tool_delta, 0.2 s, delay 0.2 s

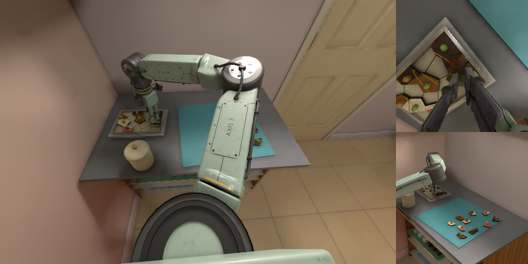R -213 478 484, 0 100 0, 78 1 -63, 11. Base. Camera 541, 0 77 64, 100 0 0

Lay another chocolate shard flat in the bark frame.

R500500516500500500498 B500500500
